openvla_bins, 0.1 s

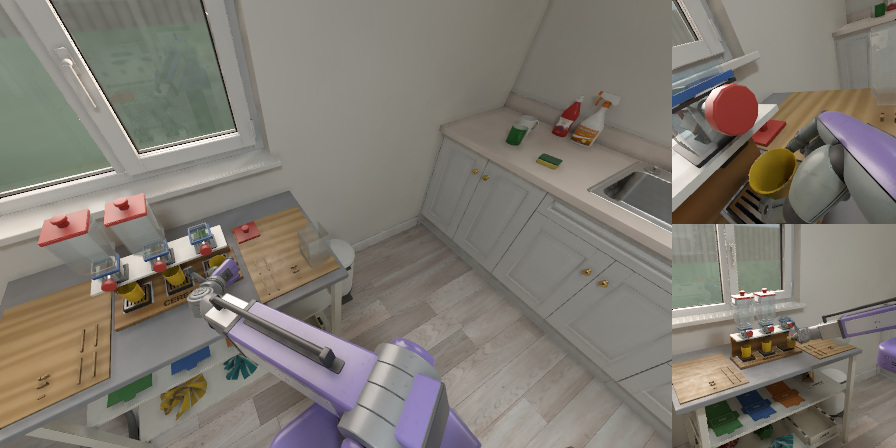R -412 142 958, -59 -3 81, 71 -50 50, 27, tips 15 13 122, 15 77 123, 6 33 73, -8 29 66, -17 30 59. Base. Camera 874, 0 -71 -71

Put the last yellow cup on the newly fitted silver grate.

122 124 133 128 128 128 34 128 128 128 128 128 128 128 128 128 128 128 128 128 128 128 128 128 128
